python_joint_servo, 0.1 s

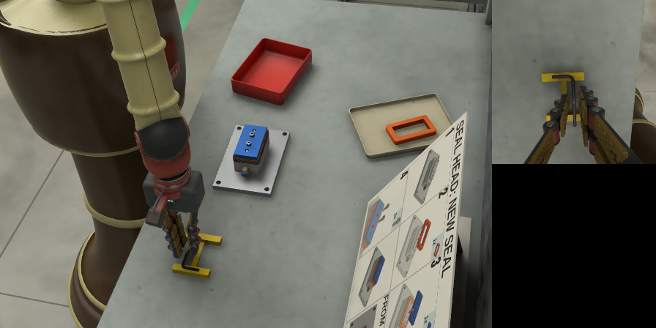R joints 43 35 36 93 0 16 -143, 406 -345 886, 0 0 -100, -98 -17 0, 15. Torso joints 407. Camera 929 -1018 1945, -34 61 -72, 91 42 -8
arm.servo_j([0.744, 0.619, 0.628, 1.622, 0.000, 0.271, -2.489])
arm.gripper.move(0.015)
torso.move(0.407)

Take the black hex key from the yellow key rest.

arm.servo_j([0.744, 0.641, 0.634, 1.607, -0.001, 0.253, -2.488])
